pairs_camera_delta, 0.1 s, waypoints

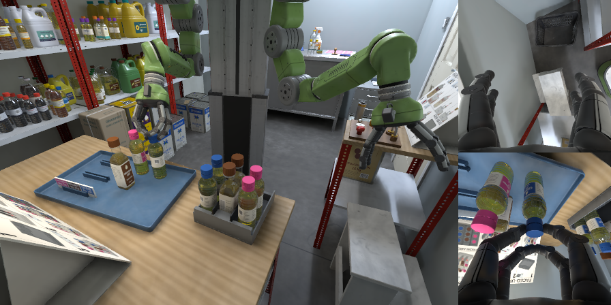R -234 -53 681, -4 100 -9, 100 3 -6, 21, tips 18 -18 146, 18 19 146, -18 5 142, -18 -5 142. L 401 24 534, 20 97 14, -68 3 73, 126, tips 18 74 147, 18 -74 147, -18 -74 147, -18 74 147. Base. Camera 472, -1 -86 -52

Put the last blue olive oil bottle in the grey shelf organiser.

R: position x=+0 y=-7 z=-5 grip=-15 thumb thumb_x=+0 thumb_y=+26 thumb_z=-12 index index_x=+0 index_y=-35 index_z=-18 middle middle_x=+0 middle_y=-20 middle_z=-11 ring ring_x=+0 ring_y=+20 ring_z=-11 | L: position x=+0 y=+0 z=+0 | base forward=+0 left=+0 turn_left=+0.0
